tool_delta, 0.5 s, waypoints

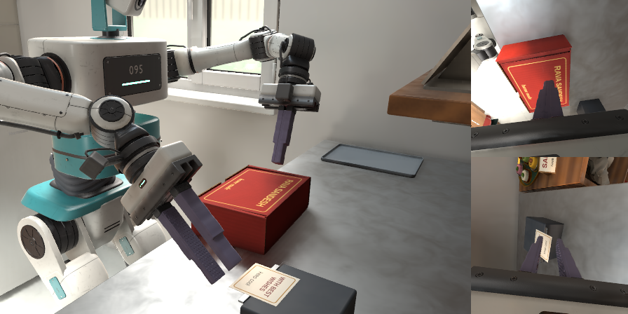R -10 307 483, 64 64 -42, -54 76 35, 30. L 102 279 869, -17 88 -44, 88 -6 -47, 0. Base. Camera 404, 1 30 95, 100 -3 0

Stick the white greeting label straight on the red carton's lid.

R500491527 L500500500500500500501 B500500500
